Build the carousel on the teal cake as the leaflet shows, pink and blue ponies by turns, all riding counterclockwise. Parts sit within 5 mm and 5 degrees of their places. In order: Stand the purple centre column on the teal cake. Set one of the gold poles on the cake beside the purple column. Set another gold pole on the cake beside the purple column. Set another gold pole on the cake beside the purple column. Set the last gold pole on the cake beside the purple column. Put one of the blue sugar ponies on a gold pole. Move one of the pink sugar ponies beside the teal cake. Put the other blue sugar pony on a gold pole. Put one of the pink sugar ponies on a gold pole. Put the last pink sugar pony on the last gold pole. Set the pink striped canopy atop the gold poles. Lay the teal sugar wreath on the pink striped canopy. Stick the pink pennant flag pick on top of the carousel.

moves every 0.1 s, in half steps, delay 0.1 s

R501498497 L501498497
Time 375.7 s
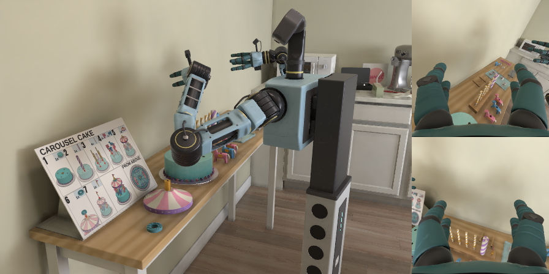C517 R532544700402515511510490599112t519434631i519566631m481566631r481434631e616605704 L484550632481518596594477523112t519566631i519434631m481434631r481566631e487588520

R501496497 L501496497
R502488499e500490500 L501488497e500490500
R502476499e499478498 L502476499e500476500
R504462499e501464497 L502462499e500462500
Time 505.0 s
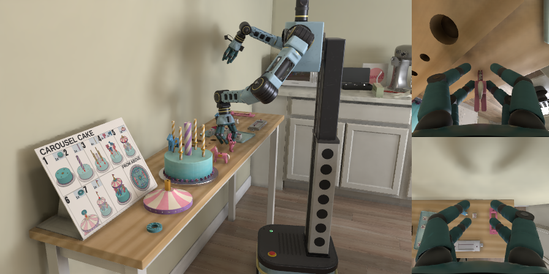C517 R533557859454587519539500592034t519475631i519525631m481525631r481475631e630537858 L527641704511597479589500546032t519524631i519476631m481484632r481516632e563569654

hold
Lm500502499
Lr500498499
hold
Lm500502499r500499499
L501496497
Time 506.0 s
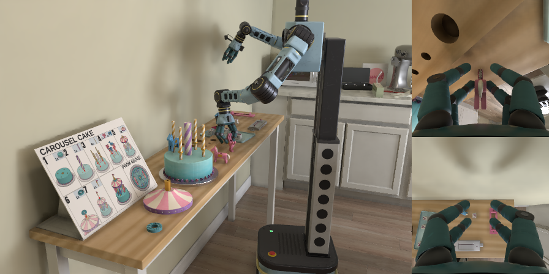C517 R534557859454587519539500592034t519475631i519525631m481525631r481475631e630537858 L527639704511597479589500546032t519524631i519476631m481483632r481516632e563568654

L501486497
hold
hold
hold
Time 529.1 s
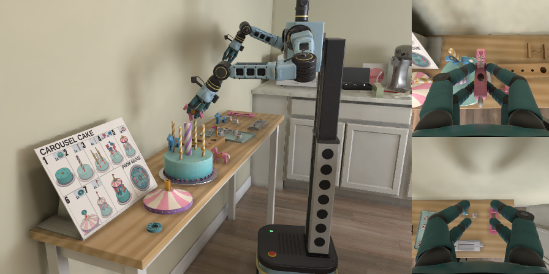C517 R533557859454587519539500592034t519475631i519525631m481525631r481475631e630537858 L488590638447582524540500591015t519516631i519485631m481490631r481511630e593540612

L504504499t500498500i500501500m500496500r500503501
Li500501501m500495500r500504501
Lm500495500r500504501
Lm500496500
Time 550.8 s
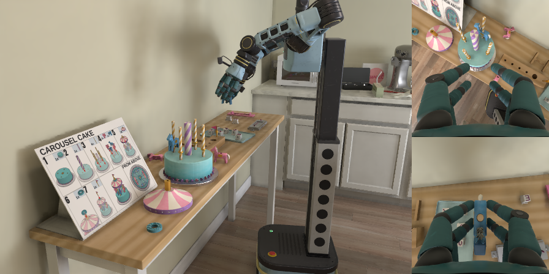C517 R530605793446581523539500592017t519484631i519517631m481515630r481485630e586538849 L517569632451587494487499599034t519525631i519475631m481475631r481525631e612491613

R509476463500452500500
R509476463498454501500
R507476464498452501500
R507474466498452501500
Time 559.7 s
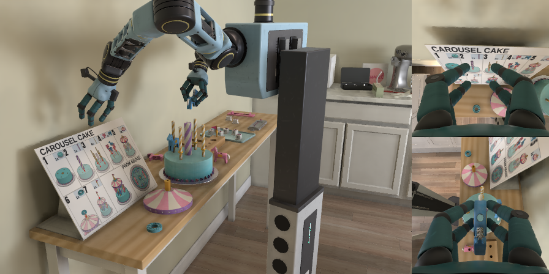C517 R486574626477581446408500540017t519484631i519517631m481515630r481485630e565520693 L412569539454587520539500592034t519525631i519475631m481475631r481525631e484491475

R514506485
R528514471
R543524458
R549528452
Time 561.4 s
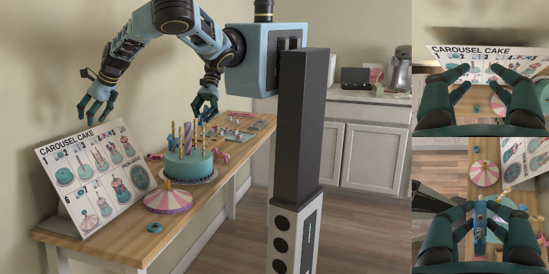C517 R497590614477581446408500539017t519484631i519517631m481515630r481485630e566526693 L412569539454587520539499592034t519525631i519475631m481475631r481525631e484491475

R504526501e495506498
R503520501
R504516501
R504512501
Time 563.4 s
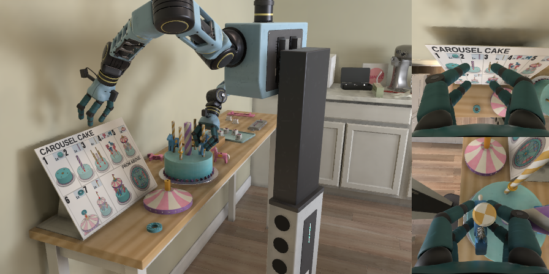C517 R497619614474581447408496538017t519484631i519517631m481515630r481485630e563540689 L412569539454587520539499592034t519525631i519475631m481475631r481525631e484491475

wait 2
Rt500501500
Ri500499500
Rt500499500i500501500m500501500r500499500
Rt500497500i500504500m500504500r500496500
Rt500496500
hold
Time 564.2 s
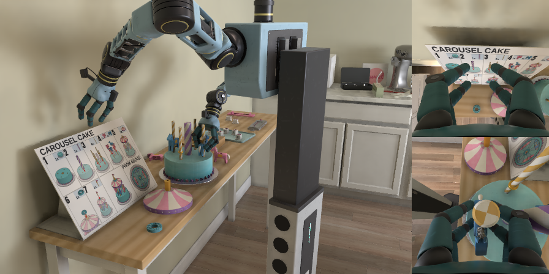C517 R497619614474581447408496538023t519481631i519520631m481517630r481482630e563540689 L412569539454587520539499592034t519525631i519475631m481475631r481525631e484491475

Ri500502500m500503501r500497501
Rt500499500m500503501
Rr500498501
Rr500498500
hold
Rm500501500r500499500
hold
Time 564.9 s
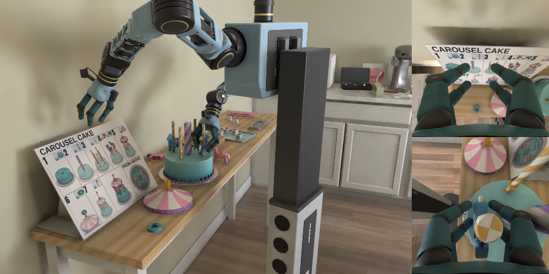C517 R497619614474581447408496538027t519479631i519522631m481521631r481479631e563540689 L412569539454587520539499592034t519525631i519475631m481475631r481525631e484491475

hold
R504468501t500497500i500503500m500503500r500497500
R504434501e507464514
R503398501i500502500e511446520
R504382499e513440519
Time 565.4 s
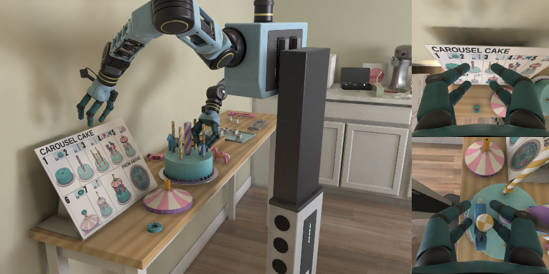C517 R497610614474581447408495538032t519476631i519524631m481524631r481476631e564535691 L412569539454587520539499592034t519525631i519475631m481475631r481525631e484491475

R502374499498504501500e516440516
R502380499498510501500
R498406505497526499500
R494438513499544498500
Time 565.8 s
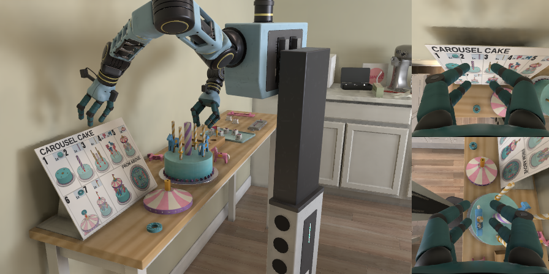C517 R497590614470581449410495544032t519476631i519524631m481524631r481476631e567525693 L412569539454587520539499592034t519525631i519475631m481475631r481525631e484491475

R487462524499556498500
R484474529498560501500
R482482534498560501500
R483486536498562501500
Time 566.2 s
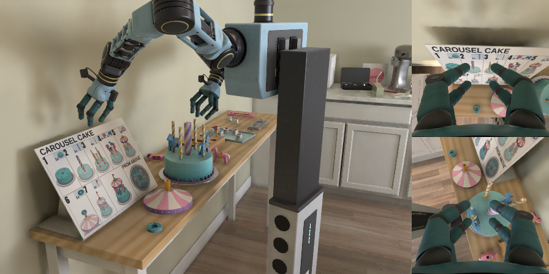C517 R493584620454581463434496575032t519476631i519524631m481524631r481476631e571525694 L412569539454587520539499592034t519525631i519475631m481475631r481525631e484491475

R483490536500562500500
R485490537500562500500
R485492537500562500500
R488494538500562500500
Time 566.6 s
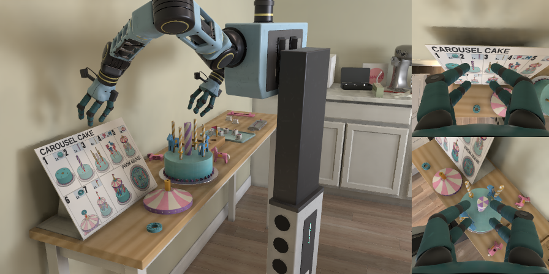C517 R490583626445581479461497592032t519476631i519524631m481524631r481476631e571528694 L412569539454587520539499592034t519525631i519475631m481475631r481525631e484491475

R488496540500562500500
R491498541501562502500e474512492
R493500541500562500500
R495500540500562500500
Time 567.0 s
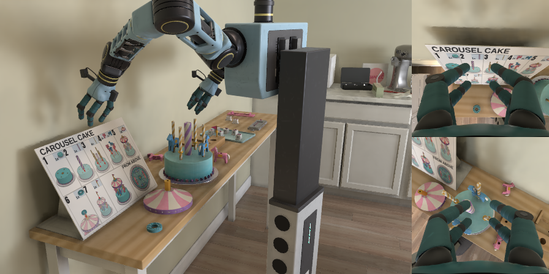C517 R488582634441581500497497600032t519476631i519524631m481524631r481476631e568530693 L412569539454587520539500592034t519525631i519475631m481475631r481525631e484491475

R497502541500562500500
R500502542500562500500
R503504541500562500500
R506506542502562499500
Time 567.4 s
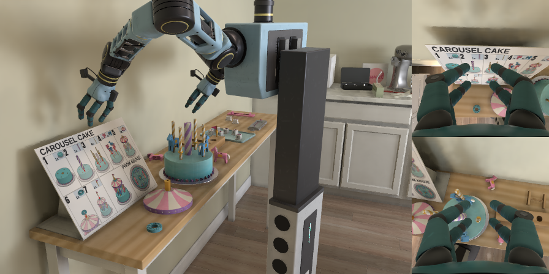C517 R487583641445581521534498594032t519476631i519524631m481524631r481476631e563533691 L412569539454587520539500592034t519525631i519475631m481475631r481525631e484491475

R510510541502562499500
R512510540500562500500
R515512539500562500500e472514486
R517514537500562500500e466498488
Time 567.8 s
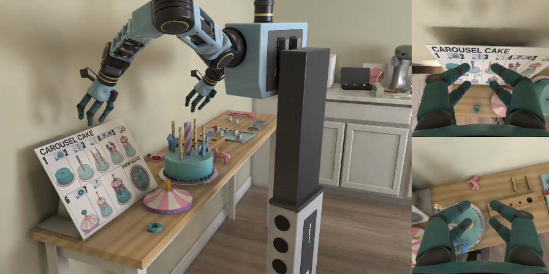C517 R488584649456581539566499576032t519476631i519524631m481524631r481476631e558537688 L412569539454587520539499592034t519525631i519475631m481475631r481525631e484491475

R521516535501562497500e461482490
R522518535499562498500e461470492
R526520531500560500500e463468491
R527522529500560500500e465470491
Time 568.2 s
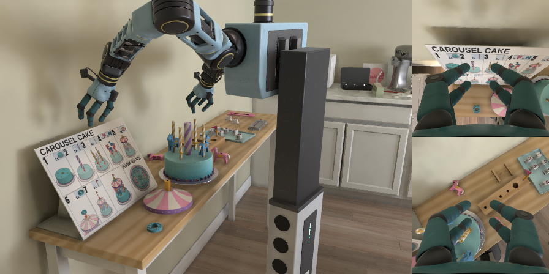C517 R492588655474581552588499547032t519476631i519524631m481524631r481476631e552533687 L412569539454587520539500592034t519525631i519475631m481475631r481525631e484491475

R528522526500562500500e467472490
R529524524500562500500e468478488
R529524522500562500500e468476486
R529526517500562500500e473480488
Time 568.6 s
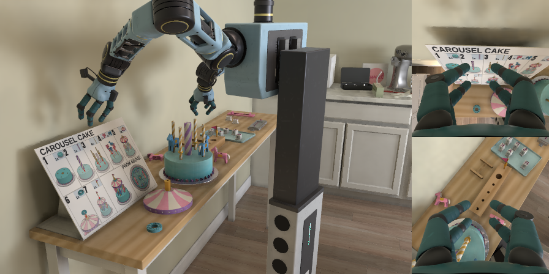C517 R497592660494581558599499511032t519476631i519524631m481524631r481476631e547528685 L412569539454587520539500592034t519525631i519475631m481475631r481525631e484491475

R530528515500562500500e472480486
R530530513498562501500e477480489
R529532511498560501500e474478486
R529532511498562501500e479482488
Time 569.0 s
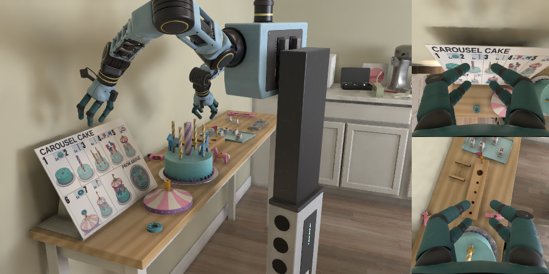C517 R502597662516581556597499474032t519476631i519524631m481524631r481476631e543525683 L412569539454587520539500592034t519525631i519475631m481475631r481525631e484491475

R528532507500562500500e486502490
R528532507500562500500e496518495
R528536503500560500500
R528536503500560500500
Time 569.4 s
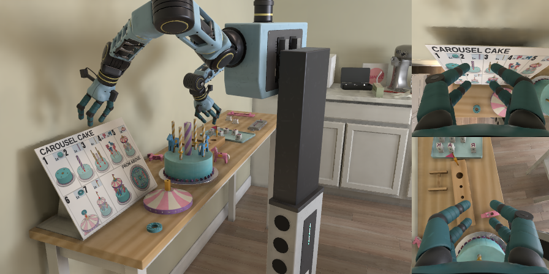C517 R506603663535581547581499441032t519476631i519524631m481524631r481476631e541526682 L412569539454587520539499592034t519525631i519475631m481475631r481525631e484491475

R528538501498560501500
R525538500499562503500
R523538499501562502500
R522538497501560502500
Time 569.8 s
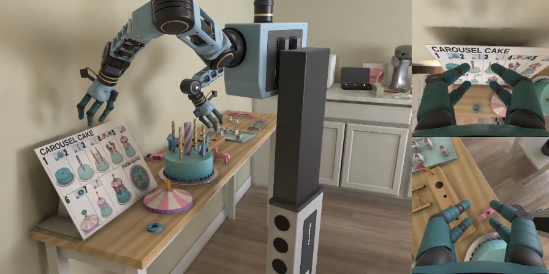C517 R511611663551582528550499413032t519476631i519524631m481524631r481476631e543532682 L412569539454587520539499592034t519525631i519475631m481475631r481525631e484491475

R522540497500560500500
R521540495500560500500
R521540495500562500500
R519540494501562502500
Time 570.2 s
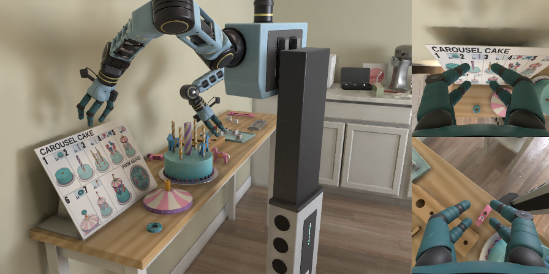C517 R514617661557581511520499402032t519476631i519524631m481524631r481476631e546538682 L412569539454587520539499592034t519525631i519475631m481475631r481525631e484491475

R519540494501560502500
R516538492501558502500
R514534493501550502500
R513528495501540502500
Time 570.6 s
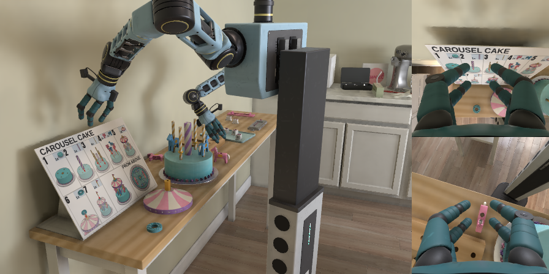C517 R517624660557582490482500402032t519476631i519524631m481524631r481476631e550542683 L412569539454587520539499592034t519525631i519475631m481475631r481525631e484491475

R509520495501530502500
R508514497500522500500
hold
R504504499498506501500
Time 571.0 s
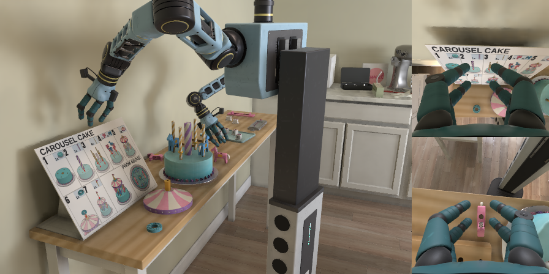C517 R518627659555582483470500405032t519476631i519524631m481524631r481476631e553544683 L412569539454587520539499592034t519525631i519475631m481475631r481525631e484491475

hold
hold
hold
R504524499
R502550499500502500500
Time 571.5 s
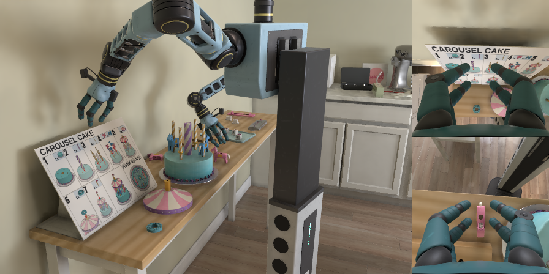C517 R518627659555582482469500405032t519476631i519524631m481524631r481476631e553545683 L412569539454587520539499592034t519525631i519475631m481475631r481525631e484491475

R502572499
R502578499
R504570499
R504554499
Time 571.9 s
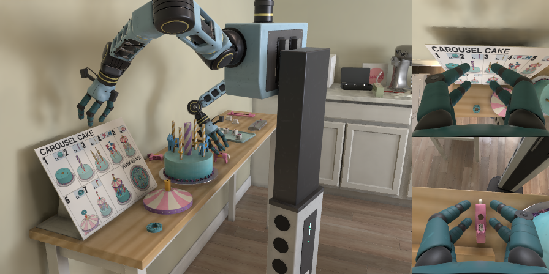C517 R518639659555581481468499405032t519476631i519524631m481524631r481476631e549551677 L412569539454587520539500592034t519525631i519475631m481475631r481525631e484491475

R502532499
hold
R503504501
hold
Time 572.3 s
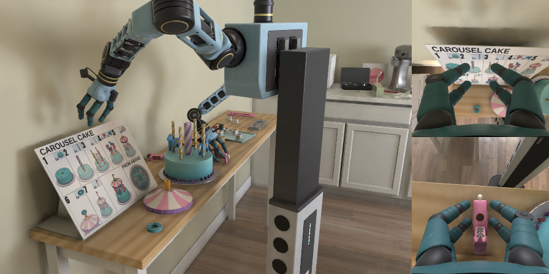C517 R518645659555581481468500405032t519476631i519524631m481524631r481476631e548553675 L412569539454587520539499592034t519525631i519475631m481475631r481525631e484491475

hold
Rt500505500i500494500m500495500r500506500
Rr500510500
Rt500505500i500494500m500495500r500505500
Rt500505500i500494500m500495500r500505500
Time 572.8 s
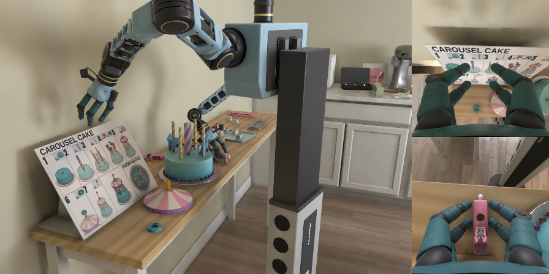C517 R518645659555582481468500405022t519480631i519519631m481520631r481482631e548553675 L412569539454587520539499592034t519525631i519475631m481475631r481525631e484491475

Rt500505500m500495500r500503500
Rt500502499i500496498m500497499r500503499
hold
Rt500500499
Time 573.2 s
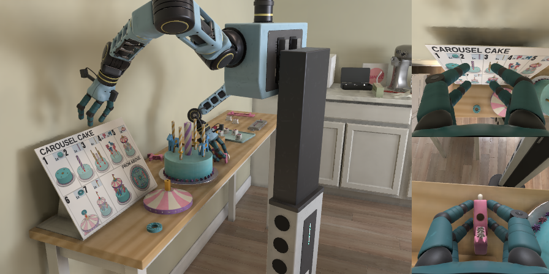C517 R518645659555582481468500405019t519482631i519517631m481516631r481485630e548553675 L412569539454587520539499592034t519525631i519475631m481475631r481525631e484491475

Ri500497499
Rt500501500
hold
hold
